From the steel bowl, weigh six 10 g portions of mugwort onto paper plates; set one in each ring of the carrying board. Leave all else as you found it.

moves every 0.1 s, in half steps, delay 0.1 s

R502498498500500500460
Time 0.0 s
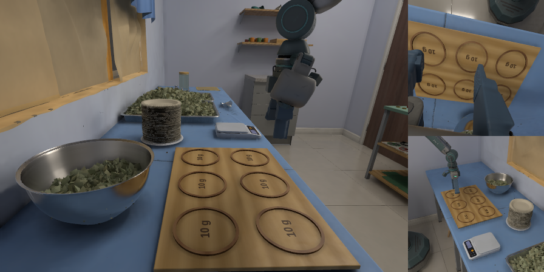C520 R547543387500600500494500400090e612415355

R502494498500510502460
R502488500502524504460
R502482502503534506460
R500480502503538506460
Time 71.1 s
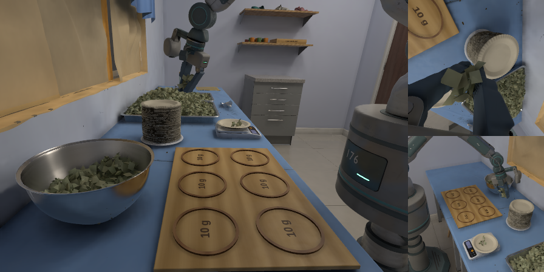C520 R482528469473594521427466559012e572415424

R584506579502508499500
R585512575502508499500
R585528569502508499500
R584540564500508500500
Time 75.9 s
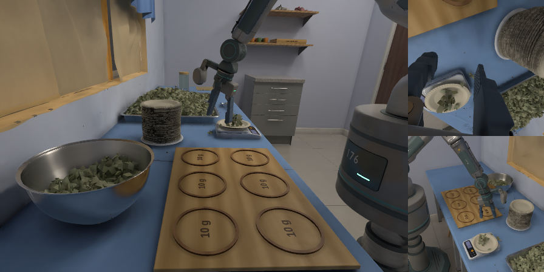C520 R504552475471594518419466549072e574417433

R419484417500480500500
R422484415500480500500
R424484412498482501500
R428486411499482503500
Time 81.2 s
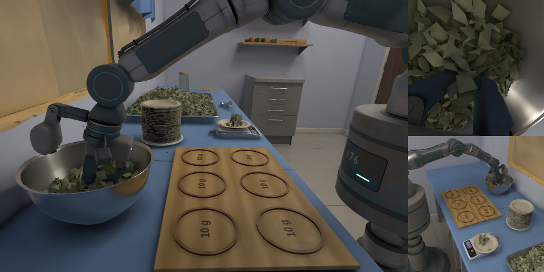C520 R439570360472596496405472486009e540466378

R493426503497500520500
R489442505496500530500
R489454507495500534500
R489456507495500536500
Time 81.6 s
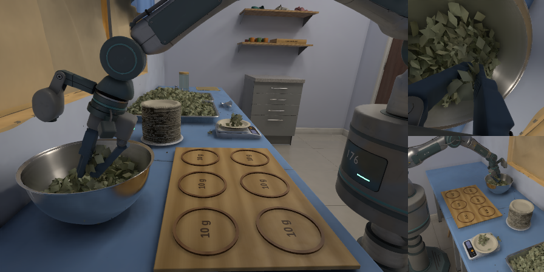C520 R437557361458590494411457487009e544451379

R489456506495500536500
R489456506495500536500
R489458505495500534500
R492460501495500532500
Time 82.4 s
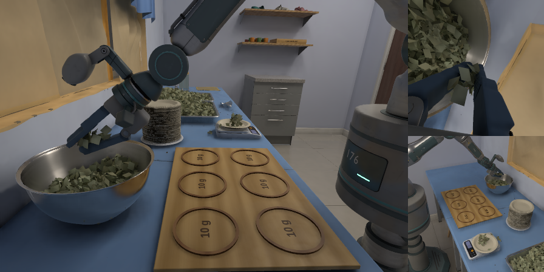C520 R432541362422561488440421492009e551436381

hold
hold
hold
hold
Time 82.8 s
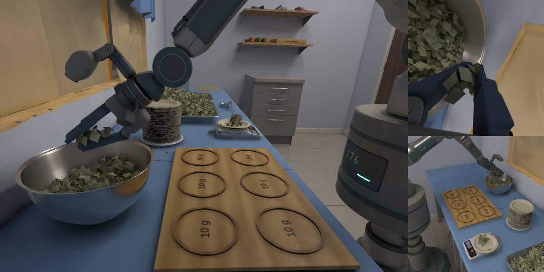C520 R432540362420559488442419491009e551435381

hold
hold
hold
hold
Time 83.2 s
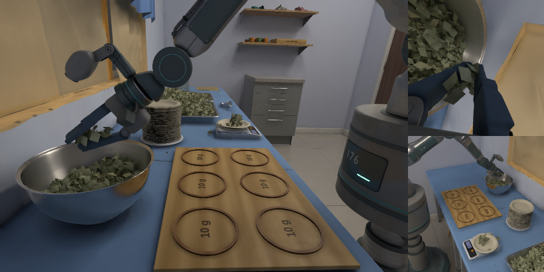C520 R432540362420559488442419491009e551435381

hold
hold
hold
hold
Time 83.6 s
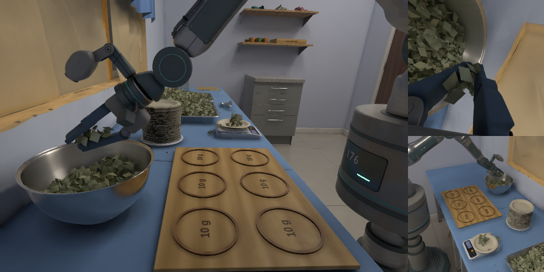C520 R432540362420559488442419491009e551435381

hold
hold
hold
hold
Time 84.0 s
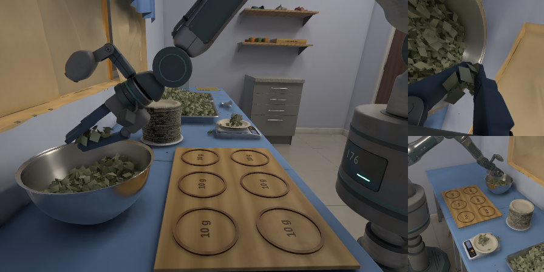C520 R432540362420559488442419491009e551435381

hold
hold
hold
hold
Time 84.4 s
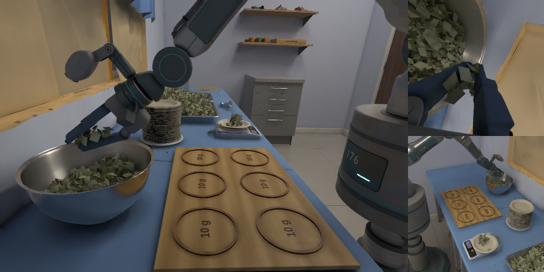C520 R432540362420559488442419491009e551435381

hold
hold
hold
hold
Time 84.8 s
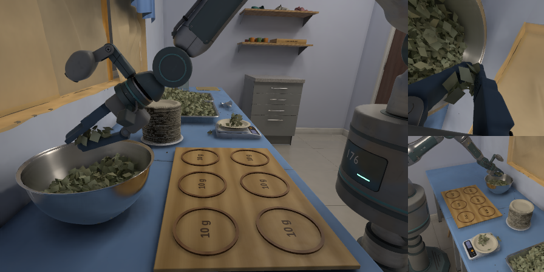C520 R432540362420559488442419491009e551435381

hold
hold
hold
hold
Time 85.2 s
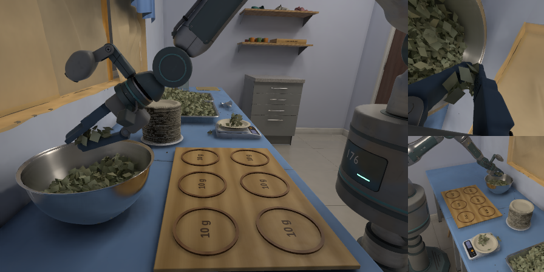C520 R432540362420559488442419491009e551435381

hold
hold
hold
hold
hold
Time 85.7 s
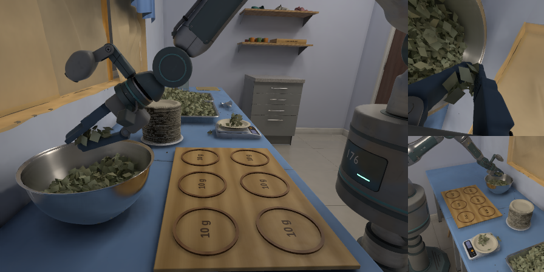C520 R432540362420559488442419491009e551435381

R504492515500502500500
R506486531500506500500
R509478554500508500500
R511472572500510500500
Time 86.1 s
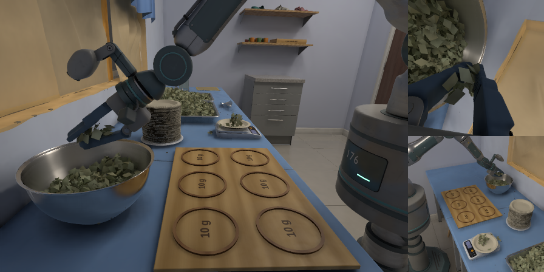C520 R432539365420559489442419492009e552434382

R513466596500512500500
R518460608500514500500
R523458616500516500500
R528458616500518500500
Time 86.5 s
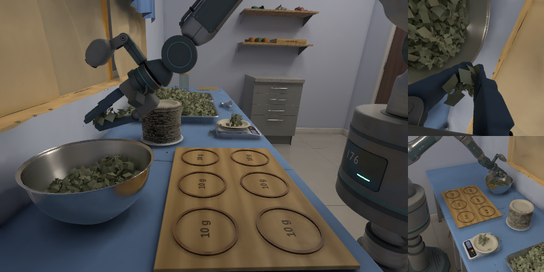C520 R435533382419559495441419497009e555428390

R529460615502518500500
R533462614502518500500
R538470615500518500500
R542476616500518500500
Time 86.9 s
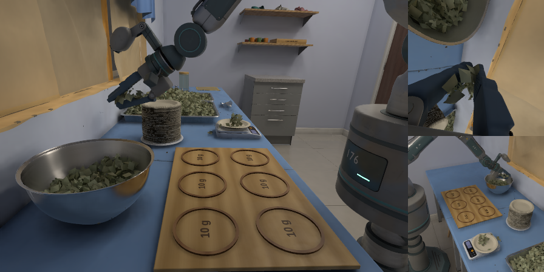C520 R440526405419559505441419503009e560421399

R545484616500518500500
R549490613502518500500
R552494611502518500500
R557496609502518500500
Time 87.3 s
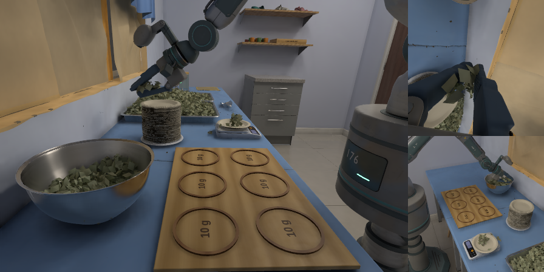C520 R448523428420559514442419511009e565416408

R561498610500520500500
R564496606500520500500
R567498604500520500500
R572498601502518499500
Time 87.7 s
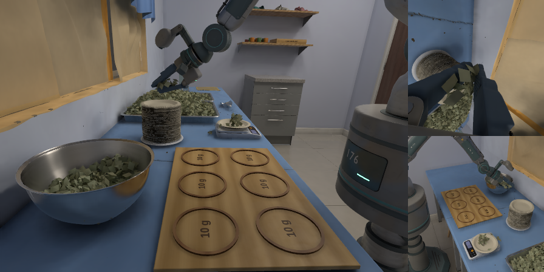C520 R460523450423559524444419518009e570413416

R576498598502520499500
R579498596500520500500
R582496593500520500500
R585496590502520499500
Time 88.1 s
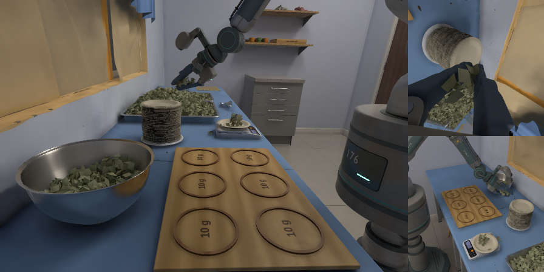C520 R474523470426559534447419525009e576411424

R588504585502520499500
R589516583500520500500
R588530578500520500500
R589544571502520499500
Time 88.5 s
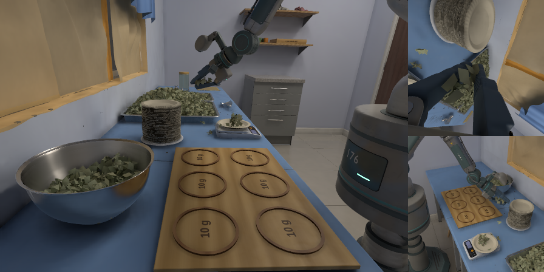C520 R491524488431559543451419532009e582409431

R588556564502518499500
R586564559502518499500
R584568556500518500500
R585570552500518500500
